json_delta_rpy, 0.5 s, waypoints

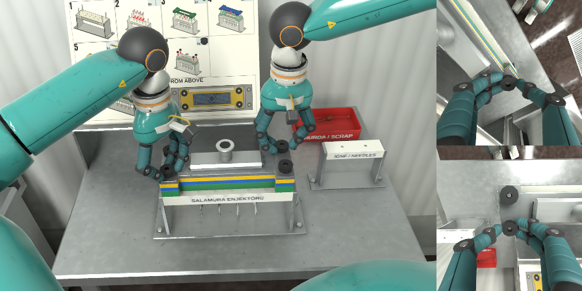R 469 -127 188, 0 1 -100, 32 95 1, 20, tips 0 -19 146, 12 19 146, -12 17 146. L 494 96 187, 0 0 -100, -53 85 0, 21, tips 0 19 145, 12 -19 146, -12 -18 146. Base. Camera -24 165 692, 71 -24 -66, -36 -93 -5

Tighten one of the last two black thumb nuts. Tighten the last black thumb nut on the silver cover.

{"right": {"position": {"x": -1.1, "y": 0.7, "z": 0.3}, "rotation": {"roll": 0.1, "pitch": 0.0, "yaw": 5.7}, "grip": 0.25, "thumb": {"thumb_x": 0.0, "thumb_y": -5.4, "thumb_z": -1.0}, "index": {"index_x": 0.0, "index_y": 4.8, "index_z": 1.0}, "middle": {"middle_x": 0.0, "middle_y": 5.4, "middle_z": 0.0}}, "left": {"position": {"x": 0.0, "y": 0.1, "z": 0.0}, "rotation": {"roll": 0.0, "pitch": 0.0, "yaw": 5.6}, "grip": 0.23, "thumb": {"thumb_x": 0.0, "thumb_y": 3.9, "thumb_z": 0.0}, "index": {"index_x": 0.0, "index_y": -3.7, "index_z": 0.0}, "middle": {"middle_x": 0.0, "middle_y": -4.1, "middle_z": 0.0}}, "base": {"forward": -0.1, "left": -0.1, "turn_left": 0.0}}
